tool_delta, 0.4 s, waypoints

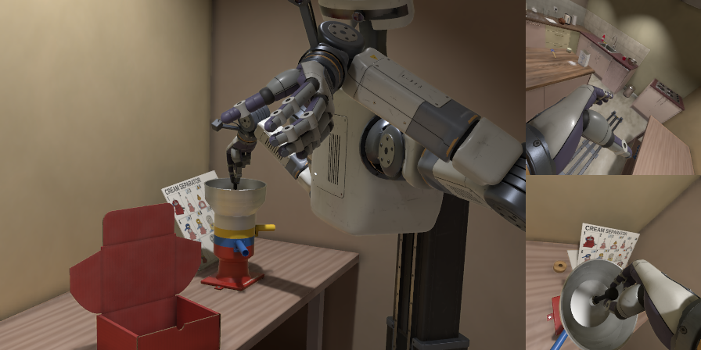R -70 407 2188, 0 100 1, -36 -1 93, 13, tips 15 28 124, 15 67 126, 7 45 62, -10 43 56, -22 41 51. L -10 97 884, -78 46 -42, -47 -1 88, 96, tips 15 12 123, 21 -106 124, 4 -106 125, -13 -107 122, -28 -104 102. Base. Camera 723, 1 18 98, 100 -3 0

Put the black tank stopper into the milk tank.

R500500489500500500512t500491500i500507499m500499510r500497507l501498507 L500500500 B500500500
